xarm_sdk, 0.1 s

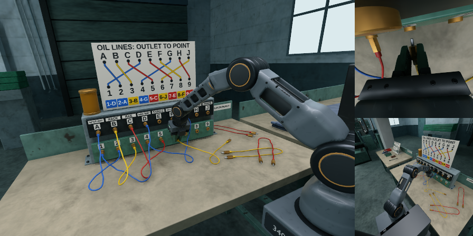R 221 -608 76, 0 -43 -90, -100 2 -1, 15. Base. Camera 550 180 452, -38 -88 -30, -91 41 -5
arm.set_servo_cartesian([221.1, -608.5, 75.5, -179.6, -25.3, -91.1])
arm.set_gripper_position(133)
base.move(0.0, 0.0, 0.0)

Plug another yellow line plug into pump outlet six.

arm.set_servo_cartesian([220.9, -612.6, 75.4, -179.5, -25.6, -91.2])
arm.set_gripper_position(0)
